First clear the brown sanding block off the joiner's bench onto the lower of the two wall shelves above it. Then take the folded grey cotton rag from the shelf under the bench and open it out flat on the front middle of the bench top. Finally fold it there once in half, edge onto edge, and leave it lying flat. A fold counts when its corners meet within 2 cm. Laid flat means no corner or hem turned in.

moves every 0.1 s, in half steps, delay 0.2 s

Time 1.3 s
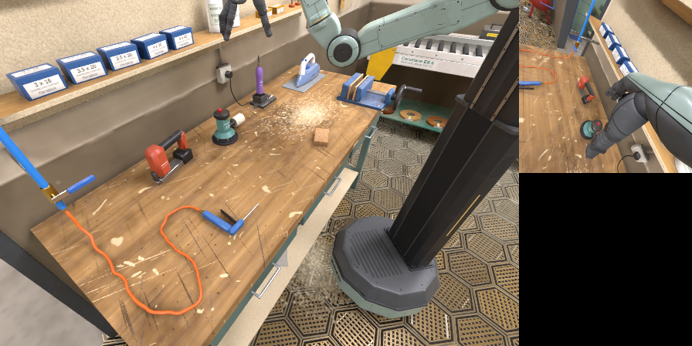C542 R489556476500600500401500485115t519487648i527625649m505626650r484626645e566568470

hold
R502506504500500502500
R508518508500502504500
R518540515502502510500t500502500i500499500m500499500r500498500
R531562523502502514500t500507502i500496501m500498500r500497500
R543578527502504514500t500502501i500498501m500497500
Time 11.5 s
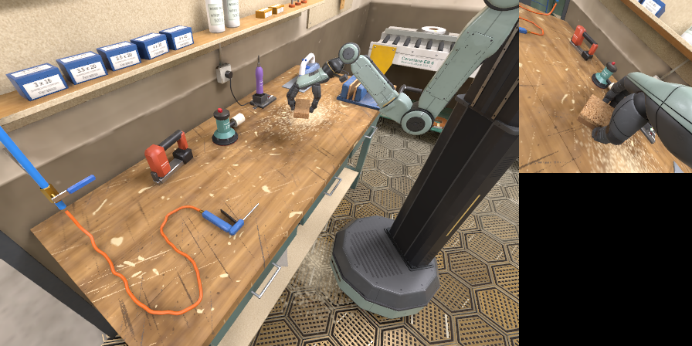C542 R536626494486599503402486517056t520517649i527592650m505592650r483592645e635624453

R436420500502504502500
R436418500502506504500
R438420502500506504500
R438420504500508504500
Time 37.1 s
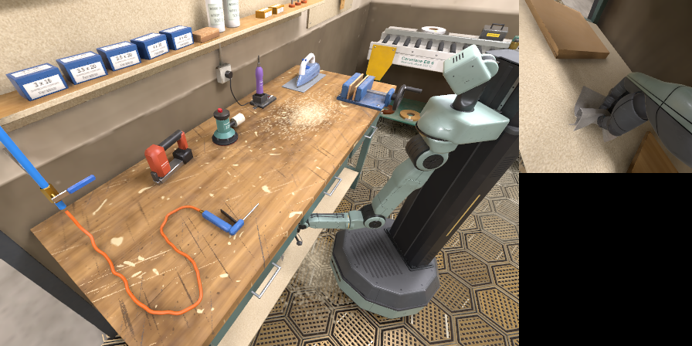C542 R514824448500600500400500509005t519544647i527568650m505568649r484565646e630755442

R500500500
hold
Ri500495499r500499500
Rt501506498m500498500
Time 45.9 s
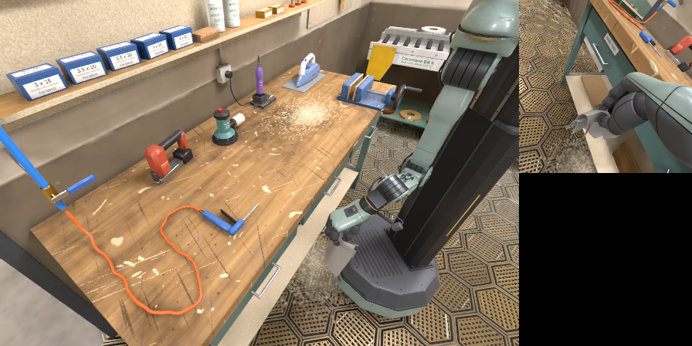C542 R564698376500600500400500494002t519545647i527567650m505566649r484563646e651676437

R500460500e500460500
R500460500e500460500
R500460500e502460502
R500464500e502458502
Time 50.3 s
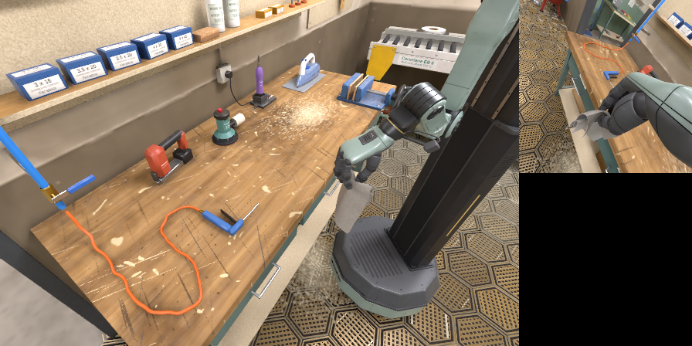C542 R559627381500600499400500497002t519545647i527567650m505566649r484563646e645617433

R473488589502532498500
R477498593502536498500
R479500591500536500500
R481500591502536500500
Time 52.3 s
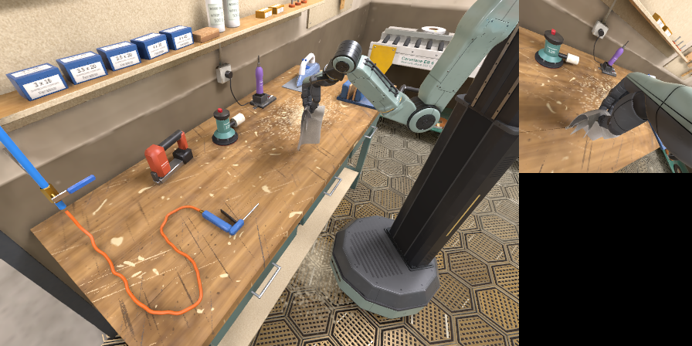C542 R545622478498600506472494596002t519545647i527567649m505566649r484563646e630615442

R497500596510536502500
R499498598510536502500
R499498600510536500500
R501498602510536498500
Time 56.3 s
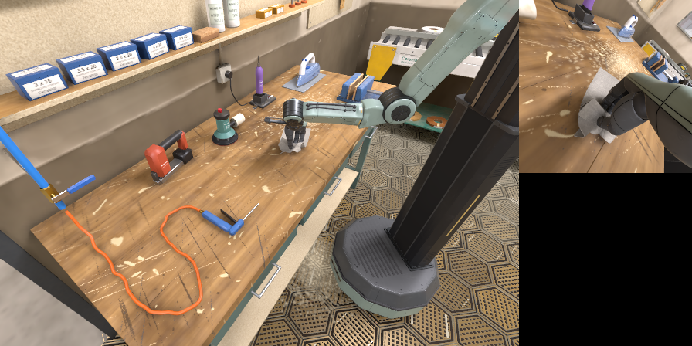C542 R531670481500600500532500595017t520539649i527576650m505574650r483574646e610608444

R496506488m500501500
R498504488t500489500i500506499m500504500r501505500
R498504486i500504500m500504500
R496504486t500489501i500504501m500507500r500506500
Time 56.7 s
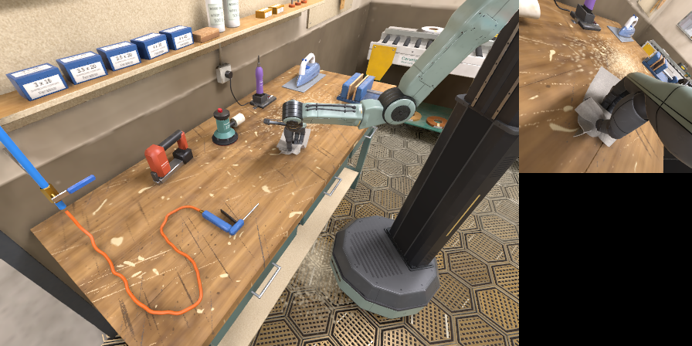C542 R530671478500600500532500595026t520533648i527580649m505577650r484578646e610608443

R496504488t500490501i500501501m500507500
R496504488t500488500i500504500m500509500r500507500
R496504486t501492500i501502500m500504500r500503500
R498504486t501491500i501505500m500503500r500505500
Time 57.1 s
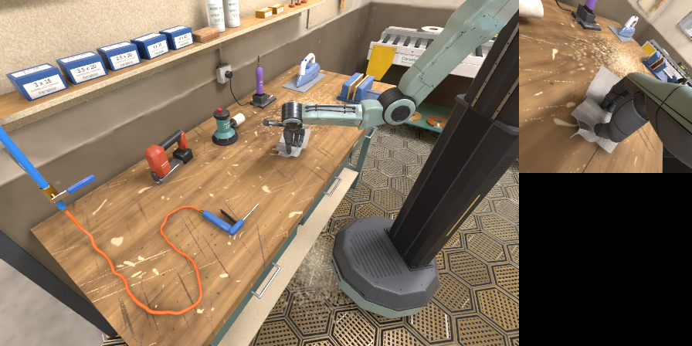C542 R529671476500600500532500595046t519522648i527586650m505587650r484586646e609607442

R498504488t501493500i501505500m500503500r500504500
R498504488t500491500i500508500m500507500r500507500
R496504486t500494500r500504500
R496504486t500492500i500508499m500508500r500506500
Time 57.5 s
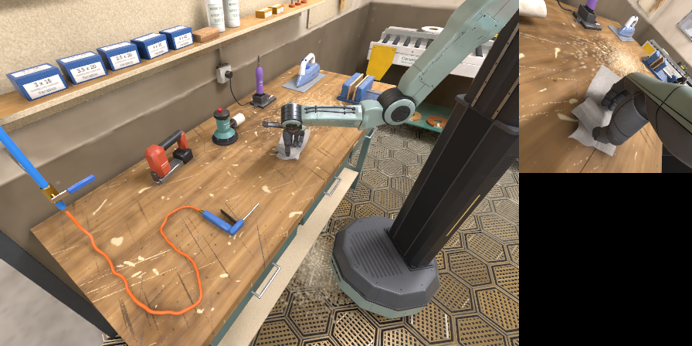C542 R528671473500600500532500595058t520515648i528593650m505593649r484592646e608607441

R496504488t500494500
R498504488t500491500i500508500m500508501r500506500
R498504486t500493500i500502501
R498504488t500493500i500501501m500508501r500505500
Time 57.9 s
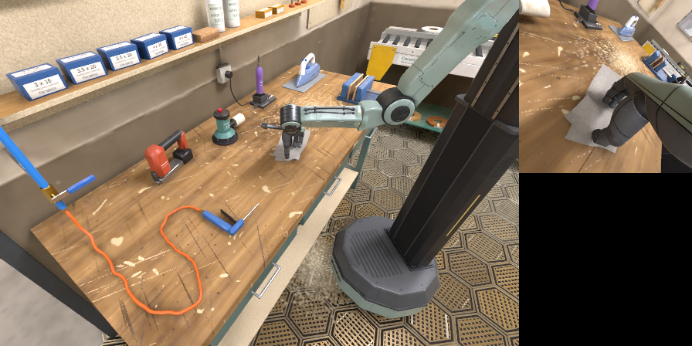C542 R527671471500600501532499595073t520509648i528602650m505600650r484598646e607606440

R498504488t500494500m500507500
R498504492
Rm500505500
Rt500499500
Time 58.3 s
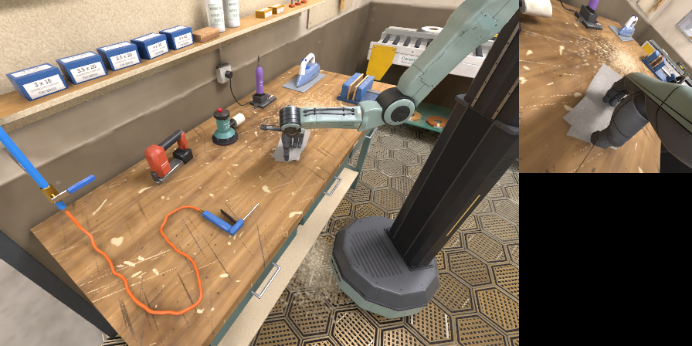C542 R527671469500600501532499595076t519508648i528601650m505605649r484602646e607606440

Rt501506500i500498499m500498500r500496500
Rt501511500i499496500m500496500
Rt501512500i499495500m500495500
Rt500508500i500496500m500495500r500497500
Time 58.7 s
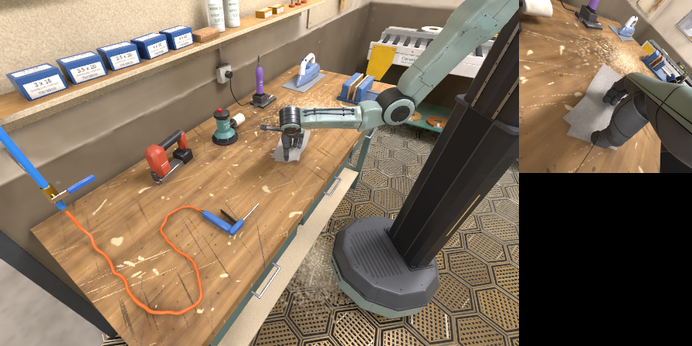C542 R527671469500600501532499595067t520515648i527599650m505604649r484598646e607606440

Ri500496500m500495500r500496500
Rr500496500
Rt500501500m500497500r500496500
Ri500498500m500497500
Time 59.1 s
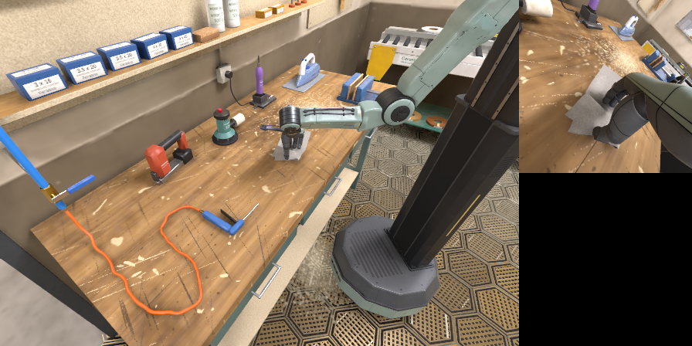C542 R527671469500600501532499595059t520520648i527596650m505599649r484594646e607606440

Ri500498500r500498500
Rr500498500
Rt499500500
hold
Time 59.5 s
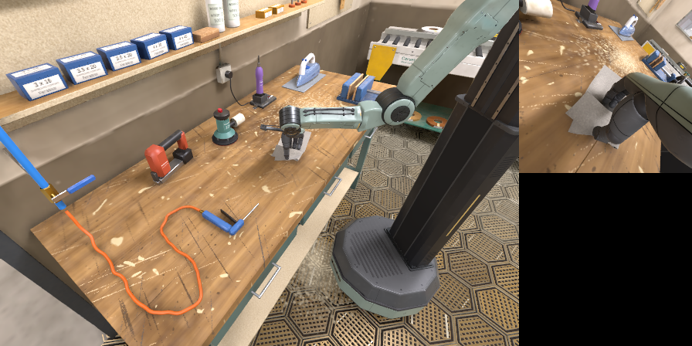C542 R527671469500600501532499595057t520520649i527595650m505597649r484591646e607606440

R500500498t500499500i500499500
R500496498t500495500i500502500m500502500r500505500
R500486498m500501500r500507500
R500472500t500492500i500507500m500504500r500510500
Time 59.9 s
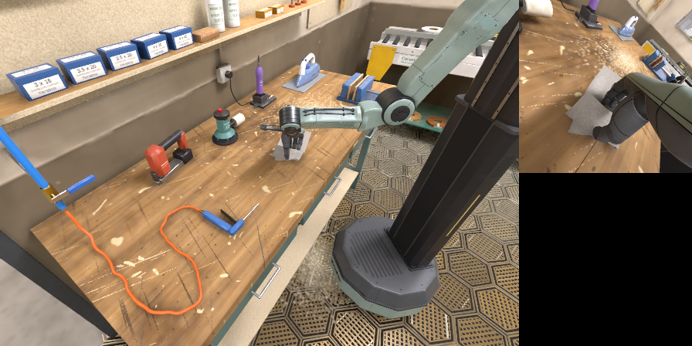C542 R527670469500600500532500595059t520518649i527595650m505597649r484592646e607606440

R500464502498496500500t500497500i500502500m500501500r500504500
R496462508492488500500t500496500i500504500m500503500r500505500
R492472514488480498500t500498500i500501500r500502500
R491488518484474498500t500495500i500505500m500505500r500505500
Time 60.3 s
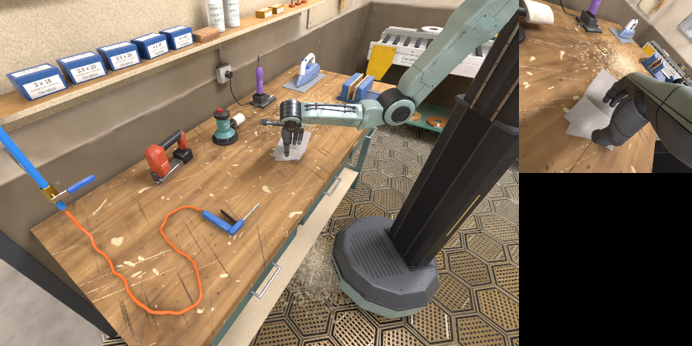C542 R526663470500600498528502596069t519512649i527600650m505600649r484600646e608607440

R489498520484470500500t500498500i500502500m500502500r500502500
R491500520486468500500t500496500i500504500m500504500r500504500
R493500518488466500500t500498500i500502500m500502500
R495498518488464502500t500497500i500503500m500503501r500503500
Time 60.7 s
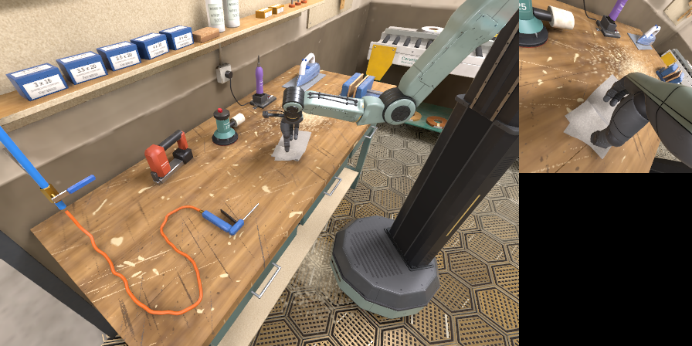C542 R524662474503599485503515599078t519508649i527605650m505605649r484605646e611608444

R496496516490466504500
R496496516492466504500t500498500m500501500
R498498516494464504500i500501500m500501500r500501500
R500496516494464506500i500501500
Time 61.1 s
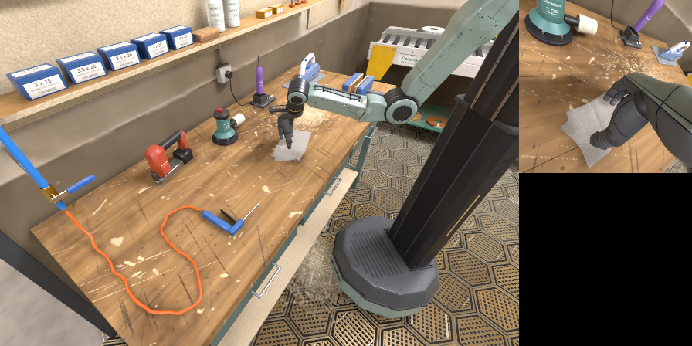C542 R523661477506598479475522594082t519505649i527607650m505607650r484607646e615610447

R502496514496466506500t500499500i500501500m500501500r500501500
R502496514498466506500i500501500
R502494514500464506500t500499500i500501500m500501500r500501500
R504496514502464506500
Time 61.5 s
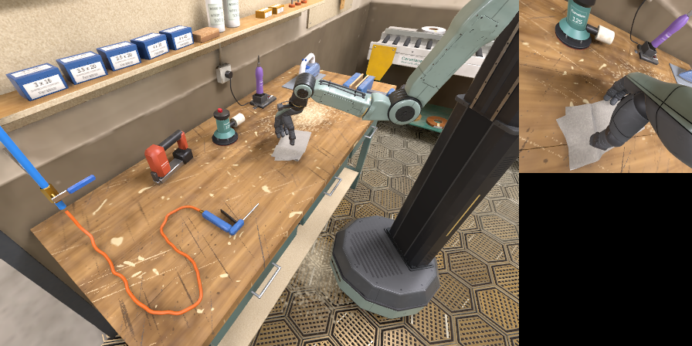C542 R524660480507597478453522585084t519505649i527608650m505608650r484608646e620612449

R504496514504466508500t500499500i500501500m500501500r500501500
R506494512504466508500
R508494512506466508500t500499500i500501500m500501500r500501500
R508496510508466508500t500499500i500501500
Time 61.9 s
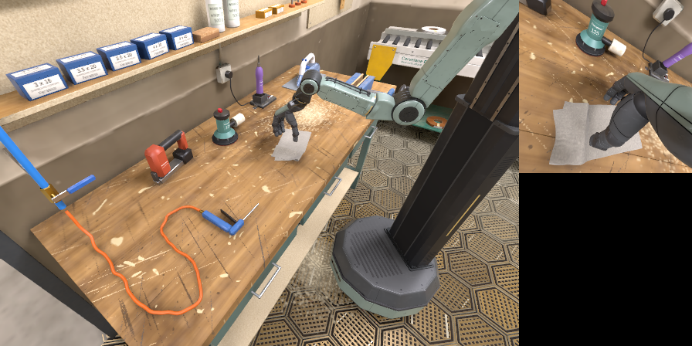C542 R525659484508598484428517567086t519504649i527609650m505609650r484609646e625613449

R508496510508466510500t500498500i500501500m500501500r500502500
R508496510508466510500t500499500
R508496510510468508500t500499500i500501500m500501500
R510496508512472508500
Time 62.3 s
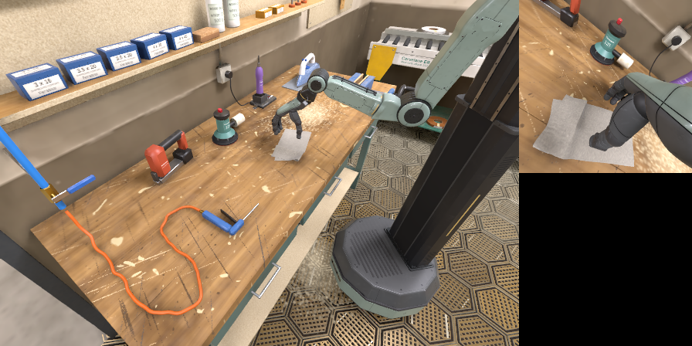C542 R526658486505600491413508549088t519502649i527609650m505610650r484611646e631615449

R508496506510478508500
R506500502506484506500
R502498502504490504500
hold
